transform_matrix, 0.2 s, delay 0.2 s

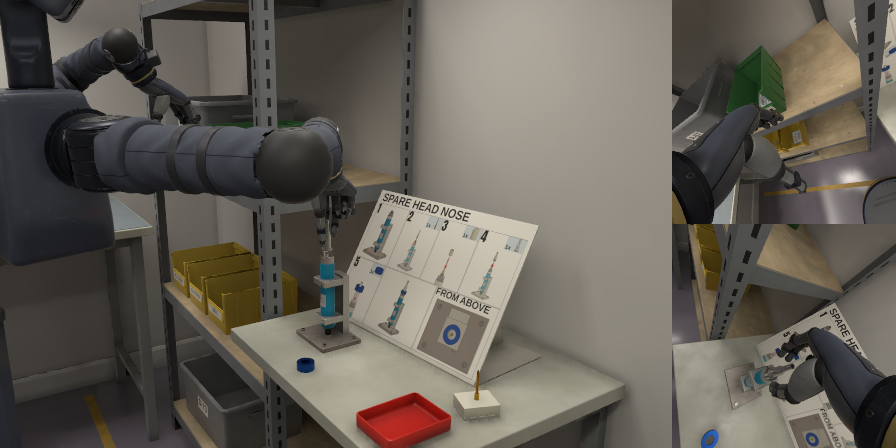R 469 -273 224, -1 0 -100, 85 53 -1, 42, tips 15 18 125, 24 75 126, 7 75 125, -10 40 66, -22 40 59. L 385 126 389, 0 0 -100, -100 0 0, 96, tips 15 12 123, 21 -106 124, 4 -106 125, -13 -107 122, -28 -104 102. Base. Camera -326 -1102 532, 68 69 -25, 71 -71 -1
right matrix: -0.529 0.849 -0.007 0.469 0.849 0.529 -0.001 -0.273 0.003 -0.006 -1.000 0.224; gripper: 0.042; thumb: 0.015 0.018 0.125; index: 0.024 0.075 0.126; middle: 0.007 0.075 0.125; ring: -0.010 0.040 0.066; little: -0.022 0.040 0.059
left matrix: 0.001 -1.000 -0.001 0.385 -1.000 -0.001 0.000 0.126 0.000 0.001 -1.000 0.389; gripper: 0.096; thumb: 0.015 0.012 0.123; index: 0.021 -0.106 0.124; middle: 0.004 -0.106 0.125; ring: -0.013 -0.107 0.122; little: -0.028 -0.104 0.102
base: 0.000 0.000 0.000

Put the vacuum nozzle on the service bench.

right matrix: -0.528 0.849 -0.003 0.469 0.849 0.528 0.000 -0.273 0.002 -0.003 -1.000 0.215; gripper: 0.040; thumb: 0.015 0.021 0.125; index: 0.024 0.073 0.126; middle: 0.007 0.073 0.125; ring: -0.010 0.040 0.065
left matrix: 0.001 -1.000 -0.002 0.385 -1.000 -0.001 0.000 0.126 0.000 0.002 -1.000 0.389
